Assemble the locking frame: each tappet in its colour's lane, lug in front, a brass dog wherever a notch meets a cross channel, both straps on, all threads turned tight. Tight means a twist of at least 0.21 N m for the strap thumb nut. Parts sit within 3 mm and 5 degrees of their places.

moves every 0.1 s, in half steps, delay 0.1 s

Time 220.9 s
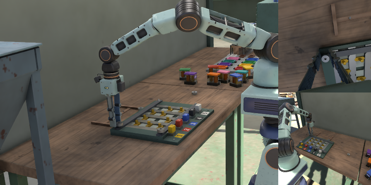C517 R462654660500600500543500590032e537549631

R527500474e516480471
R539500474e522472469
R539500478
R528500492
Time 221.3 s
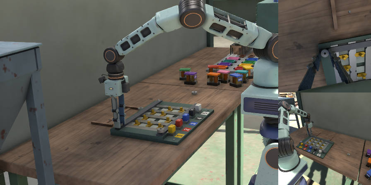C517 R468655657499600502543499590033e540545626

R512500507
R491500521
R473500526
R461500526
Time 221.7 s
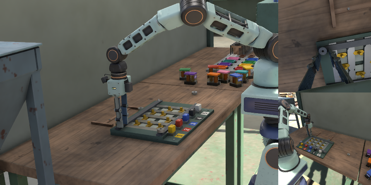C517 R468654658500600500542500591033e540545628

R461500522
R473500510
R488500493
R507500478
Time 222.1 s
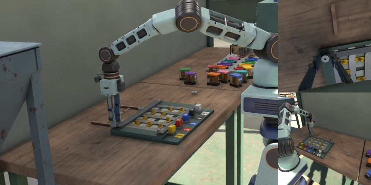C517 R462654660500600500543500590032e537549630

R527500474
R539500474
R541500478
R529500490e513482485
